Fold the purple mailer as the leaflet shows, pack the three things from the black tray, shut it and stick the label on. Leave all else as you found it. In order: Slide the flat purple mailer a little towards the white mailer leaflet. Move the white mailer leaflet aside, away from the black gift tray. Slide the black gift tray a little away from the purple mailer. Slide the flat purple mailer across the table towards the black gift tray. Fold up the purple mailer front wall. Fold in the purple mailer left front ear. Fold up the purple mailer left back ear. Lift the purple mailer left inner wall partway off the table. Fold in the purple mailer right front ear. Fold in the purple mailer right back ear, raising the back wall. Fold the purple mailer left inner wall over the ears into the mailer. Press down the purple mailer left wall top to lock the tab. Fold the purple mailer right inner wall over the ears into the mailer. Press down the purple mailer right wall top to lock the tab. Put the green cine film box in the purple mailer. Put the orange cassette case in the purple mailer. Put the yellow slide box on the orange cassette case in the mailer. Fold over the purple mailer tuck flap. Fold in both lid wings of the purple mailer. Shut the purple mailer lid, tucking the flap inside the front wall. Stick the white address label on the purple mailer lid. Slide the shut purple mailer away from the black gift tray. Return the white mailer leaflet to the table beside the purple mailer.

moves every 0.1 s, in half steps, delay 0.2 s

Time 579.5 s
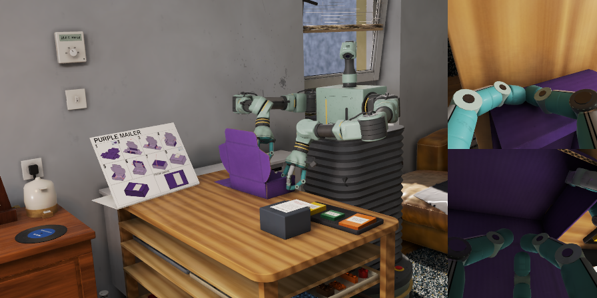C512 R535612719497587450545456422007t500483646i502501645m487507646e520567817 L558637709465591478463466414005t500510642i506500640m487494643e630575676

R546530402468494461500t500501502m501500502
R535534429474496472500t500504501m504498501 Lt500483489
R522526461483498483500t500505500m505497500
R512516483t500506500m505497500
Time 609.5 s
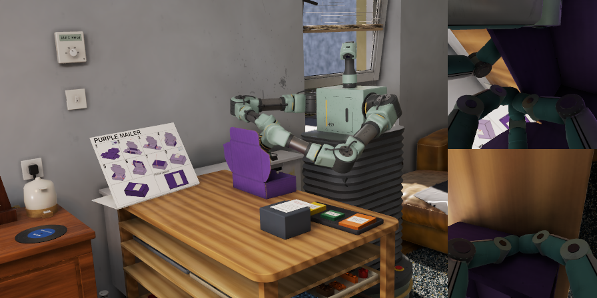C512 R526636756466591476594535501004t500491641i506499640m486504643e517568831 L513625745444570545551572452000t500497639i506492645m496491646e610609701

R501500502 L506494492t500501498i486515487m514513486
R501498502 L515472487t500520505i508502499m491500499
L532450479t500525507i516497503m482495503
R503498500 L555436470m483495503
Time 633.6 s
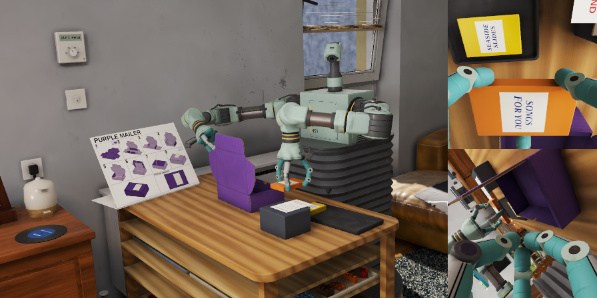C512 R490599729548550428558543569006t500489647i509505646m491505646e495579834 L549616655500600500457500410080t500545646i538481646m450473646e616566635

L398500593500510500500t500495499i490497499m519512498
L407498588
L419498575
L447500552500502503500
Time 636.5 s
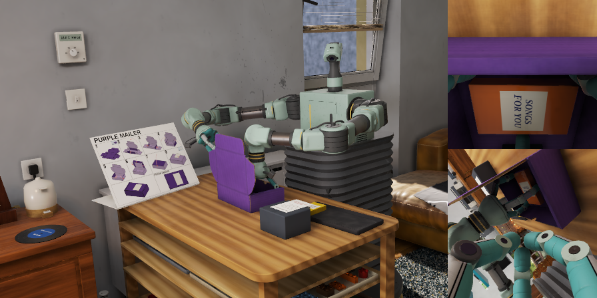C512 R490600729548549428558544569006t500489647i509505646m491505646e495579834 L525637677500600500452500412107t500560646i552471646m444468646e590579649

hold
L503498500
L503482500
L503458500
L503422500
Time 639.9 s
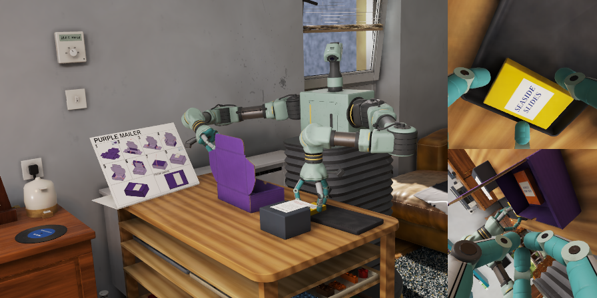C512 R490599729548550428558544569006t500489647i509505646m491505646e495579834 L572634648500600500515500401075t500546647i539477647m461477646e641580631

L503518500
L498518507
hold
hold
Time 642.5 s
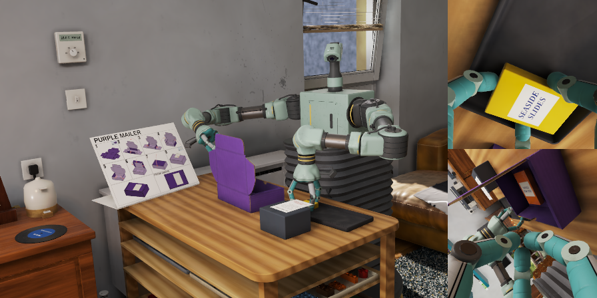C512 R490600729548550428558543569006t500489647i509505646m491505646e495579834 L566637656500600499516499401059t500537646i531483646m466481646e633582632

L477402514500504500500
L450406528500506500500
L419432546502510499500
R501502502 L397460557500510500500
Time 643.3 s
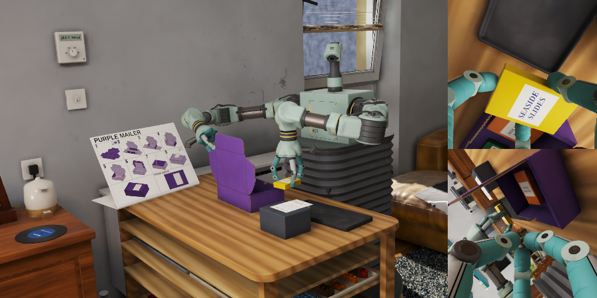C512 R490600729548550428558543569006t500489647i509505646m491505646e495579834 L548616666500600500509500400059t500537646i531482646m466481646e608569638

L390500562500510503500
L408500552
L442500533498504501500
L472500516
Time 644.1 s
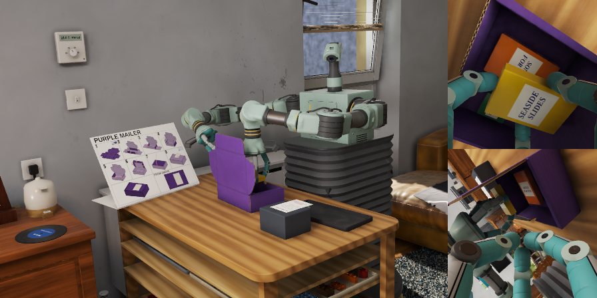C512 R490600729548549428558544569006t500489647i509505646m491505646e495579834 L523616680500600500503500400059t500537646i531482646m466481646e587567652

L503546500
L503584500
L504596499
L504576499i487506496
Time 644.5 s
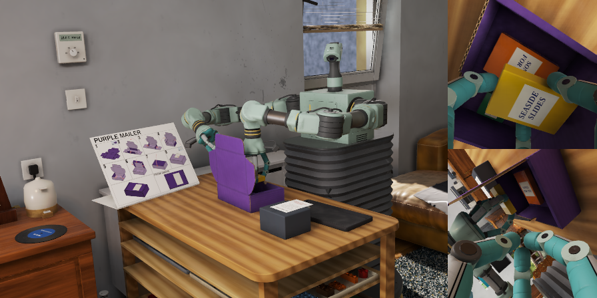C512 R490599729548549428558544569006t500489647i509505646m491505646e495579834 L522617680500600500503500400059t500537646i530481646m465481646e587568652

L503550500
L504538502
L503524500m518510494
Lt500491498i490504497m514507496
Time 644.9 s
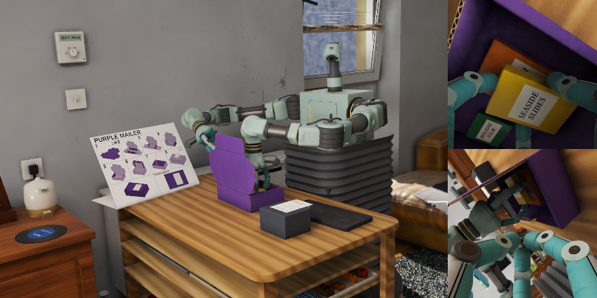C512 R490600729549550428558543569006t500489647i509505646m491505646e495579834 L523630680500600500503500400059t500537646i530482646m465481646e587577652

Lt500497499i496501499m505503499
Lt500501500i500499500m499500500
Lt500502500i502499500m498500500
Lt500503500i503498500m497499500
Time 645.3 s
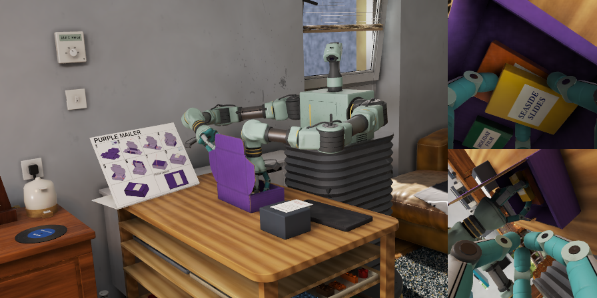C512 R490600729548549428558544569006t500489647i509505646m491505646e495579834 L523633680500600500503500400061t500538646i531481647m464480647e587579652

Lt500504500i504498500m497498500
Lt500505500i506497500m496497500
Lm499499500
hold
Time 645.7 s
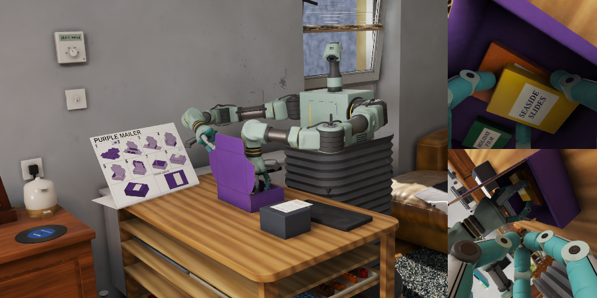C512 R490599729548549428558544569006t500489647i509505646m491505646e495579834 L523633680500600500503500400068t500542646i534479647m461479647e587579652

Lm501500500
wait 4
L503498500
L503482500
R506494501501500502500t500505500i497498501m503498501 L503460500501500502500t500496500i497502500m504502500
R520458499507496512500i496498501 L507426496504498502500t500488500i490506500m511506500
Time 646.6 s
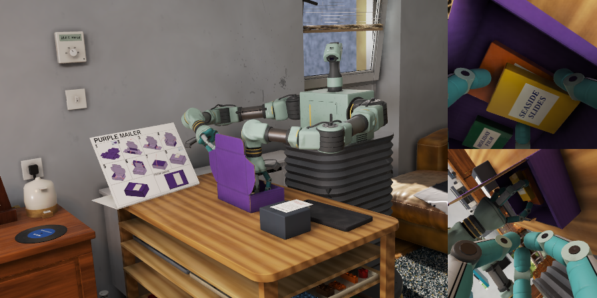C512 R490600729548549428558544569006t500489647i509505646m491505646e495579834 L523633680500600500503500400073t500544646i538478647m461478647e587578652

R537416498516490526500t500506500i495498500m504498500 L518400488511496504500t500488500i490506500
R553386482526484541500t500504498i495497497m505497497 L544394469528488508500t500488500i490506500m511506500
R562380462534482550500t500505497i494496496m506496496 L572406448546480514500t500488500i490506500m511506500e599504434
R563396429540480555500i494496497m506496497 L590428423559472518500t500488500i490506500m511506500e635536422
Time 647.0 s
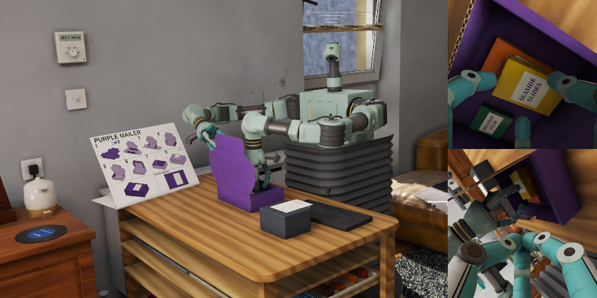C512 R493592729547556432553544573000t500493648i507505648m492505648e494570832 L524621679499600503504503400053t500533646i530482647m470483647e591571649

R563414404543480558500t500505498i494496497 L594446404566470520500t500488500i489506500m511506500e646552428
R559432386541478559500 L582458388566468520500t500488500i489506500m511506500e639550445
R555442379541478559500 L561466379566470520500t500493500i490506500m510506500
R547450372540478558500 L523470374566468520500t500496498i495503497m506503497
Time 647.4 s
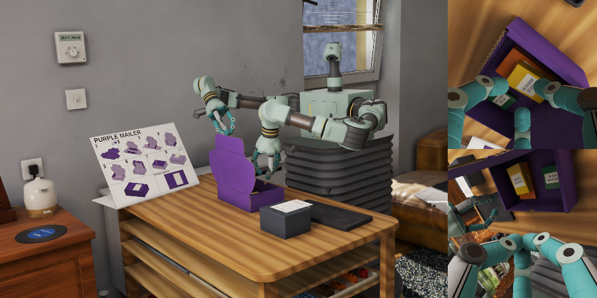C512 R502576718532581452531539587000t500493647i506504647m493504647e494547810 L537608668487593533516535408025t500519647i518489647m482490647e613578636

R539458372540480558500 L489474377565470519500t500497500i497502499m503502499
R521472381535482552500 L465480392558472517500t500497499i496503498m504503498
R507482396530484545500 L454486410550476516500t500493497i491506496m509505496
R496490410525486539500 L452488426543478514500t500500501i499500501m500500501
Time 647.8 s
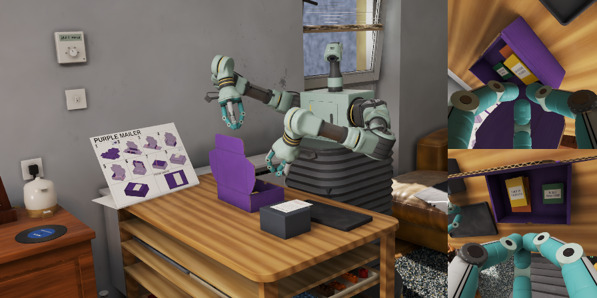C512 R509569698508597475509524597000t500493647i507504647m493504647e509527778 L539603648470573561525568431009t500512646i511493645m490494646e620582634

R477500423518488532500i494497497 L457490445535482510500t500499500i499500500m501500500
R457510432512492521500t500504498 L470492460525488508500t500502502i502498502m497498502
R454514450 L481494477515492506500
hold
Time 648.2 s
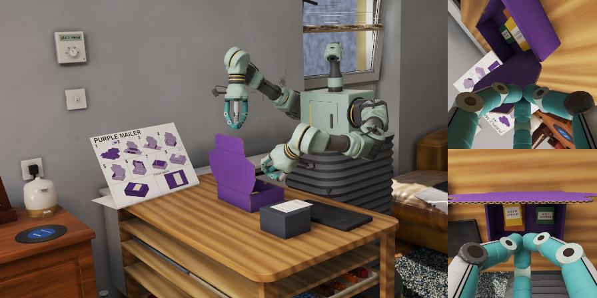C512 R506567683489599489498510599000t500493647i506504647m493504647e525525756 L531600636457554573526584453003t500510646i508495645m492496645e610579638

R486506493500500503500m505497497
L502500506
hold
Ri495497497
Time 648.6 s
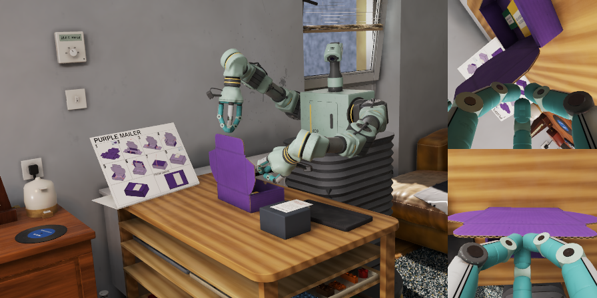C512 R501568678486599491496508600000t500493647i506504647m493504647e529528749 L529599633455550574526587458006t500511647i509494646m491495646e607578639

hold
hold
R502504509 L502502509
R502504512 L502502512
hold
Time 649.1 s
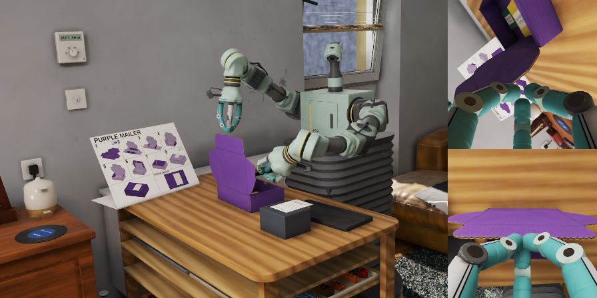C512 R501568677486599491496508600000t500493647i507504647m493504647e529528749 L529599633455550574526587458006t500511647i509494646m491495646e607578639

L503500510
hold
hold
hold
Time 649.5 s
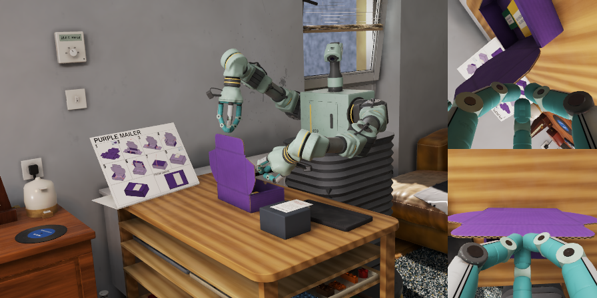C512 R501569678486599491496508600000t500493647i507504647m493504647e528528750 L529599634455550574526587457006t500511647i509494646m491495646e608579639

R502512506
R501522504m505498497
R499530506
R498532504
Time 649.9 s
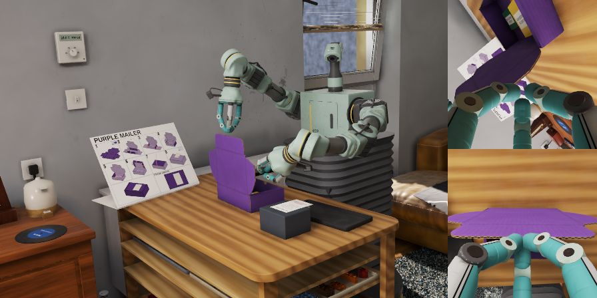C512 R501570678486599491496508600000t500493647i507504647m493504647e528528750 L529599634455550574526587457006t500511647i509494646m491495646e608579639

R501524504
R505516506498500501500
R524514516498500504500t500506497i492496496m507495496
R544518531495500507500
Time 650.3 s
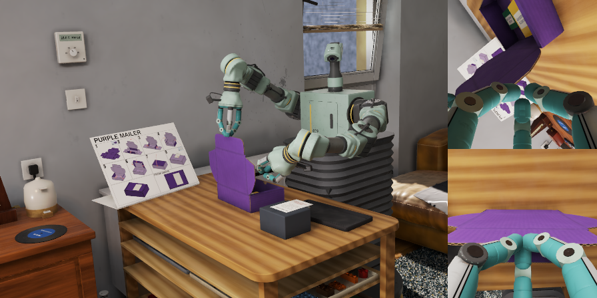C512 R500573678485599491496509600000t500493647i506504647m494505647e526529751 L529599634455550574526587457006t500511647i509494646m491495646e608579639

R560522541493500511500m507495496
R564534543488500517500
R559546540482500528500t500507497i491495496m508495496
R551560533478500536500i490495495m508495496
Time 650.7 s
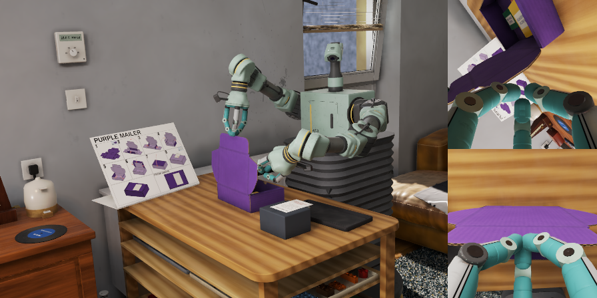C512 R508573683479597487496512599000t500494647i506503647m495504646e520525761 L530599634455550574526587457006t500511647i509494646m491495646e608579639

R541572528475500542500i491496496m507495497
R529582520475500542500i491496495
R520582515475498542500t500508496i490495494m508495495
R515572511472498541500i490496495m508495496
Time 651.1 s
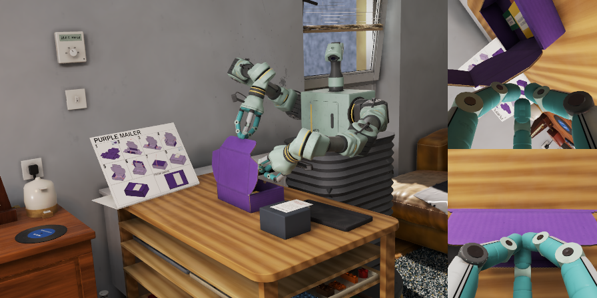C512 R515579687461589476493522597000t500493647i507503647m495503646e517523767 L530599635454550574526587457006t500511647i509494646m491495646e607578639

R512568508472498544500i489495494m509494495
R504568505472500544500t500509495i488494493m511494493
R496566498473500543500t500510494i487494492m512493492
R492550496480500532500t500509496i489495494m510494494
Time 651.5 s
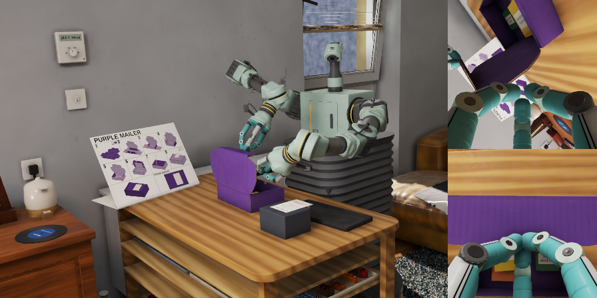C512 R516591688439570463484535592000t500493647i507503647m494504647e517525765 L530599634455550574526587457006t500511647i509494646m491495646e608579639

R496530498487498519500t500507496i490496494m508495495
R509486511497500503500t500508496i489495494m509494495
R525442526507500489500t500509495m510494494
R523408546509500480500t500507496i491496495m507495495
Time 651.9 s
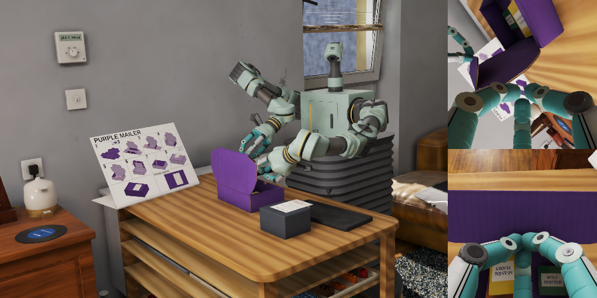C512 R515596687430557457478541589000t500493647i507503647m495504647e520526760 L529600634455550574526587458006t500511647i509494646m491495646e608579639

R510400565507500471500t500501498i497499497m502498497
R487430581499500454500t500497499i502502499m497501499
R467470595489500439500t500496500i503502500m496501500
R453504604480500426500i502502500
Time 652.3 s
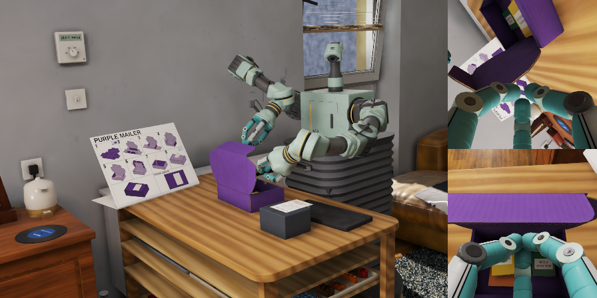C512 R517582695440568459485540590000t500492646i507504646m493504646e516519775 L530599634455550574526587457006t500511647i509494646m491495646e608579639

R445520606475500420500
R439526602474500418500
R434528599474502418500
R425530591474502418500 L495502519
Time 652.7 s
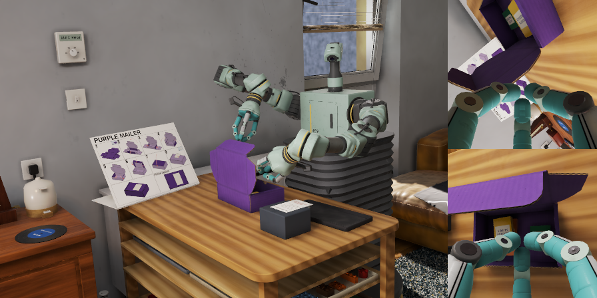C512 R511583710468581452502552586006t500489647i509505646m490505647e502529797 L529599634455550574526587457006t500511647i509494646m491495646e608579639

R416534583474502418500 L484502537
R406538568474502418500 L481502539
R400542555472502416500
R401548525472502416500
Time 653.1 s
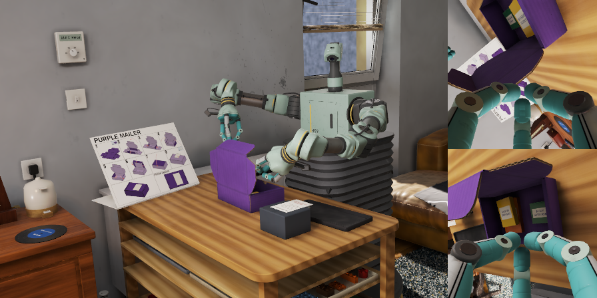C512 R501588723506580440528557578006t500489647i509506646m490505647e495552826 L528599637455550574526587457006t500511647i509494646m491495646e608580639

R405552495472502419500
R417552462478502435500
R430548444484500456500
R454534450492500478500
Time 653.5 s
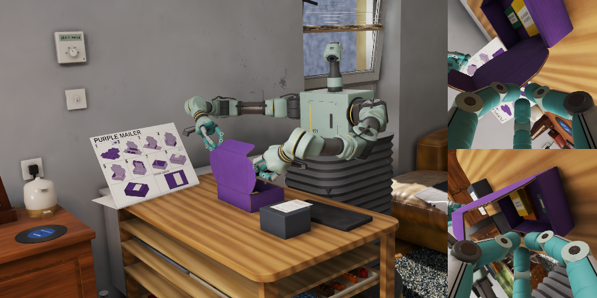C512 R484596726540557428556547568006t500489647i509506646m490505647e494572830 L526599639455550574526587457006t500511647i509494646m491495646e609581639

R477518469
hold
hold
hold
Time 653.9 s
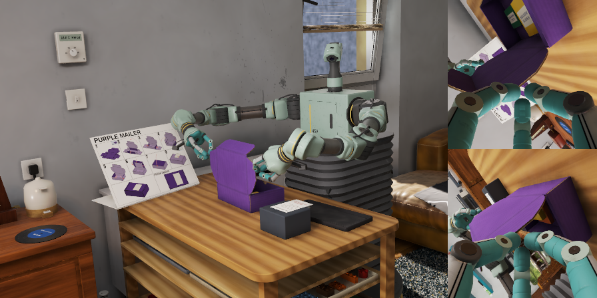C512 R478600720546550426560544567006t500489647i509506646m490505647e492576821 L526600639455550574526587457006t500511647i509494646m491495646e609581639

hold
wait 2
R502500499
R502498496 L503502503
hold
